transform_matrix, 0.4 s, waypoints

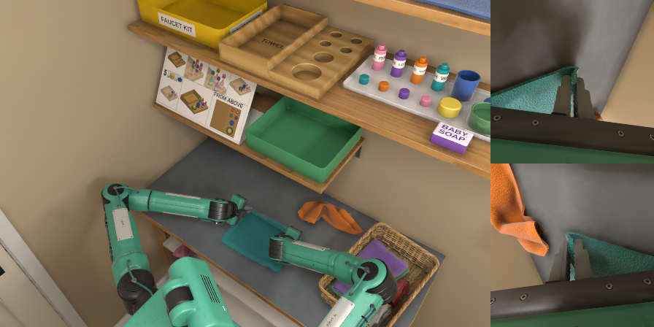R 639 45 23, 73 9 -68, -68 -2 -73, 7. L 640 284 26, 74 -7 -67, 67 1 74, 5. Base. Camera -167 -389 1362, 54 45 -71, 61 -79 -4
right matrix: 0.077 -0.680 0.729 0.639 -0.996 -0.017 0.089 0.045 -0.048 -0.733 -0.678 0.023; gripper: 0.007
left matrix: 0.047 0.672 0.739 0.640 0.997 0.008 -0.071 0.284 -0.054 0.740 -0.670 0.026; gripper: 0.005
base: 0.000 0.000 0.000

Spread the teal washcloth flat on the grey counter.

right matrix: 0.079 -0.652 0.755 0.635 -0.996 -0.022 0.085 0.045 -0.039 -0.758 -0.651 0.021; gripper: 0.004
left matrix: 0.049 0.641 0.766 0.638 0.997 0.012 -0.074 0.284 -0.057 0.767 -0.639 0.025; gripper: 0.000
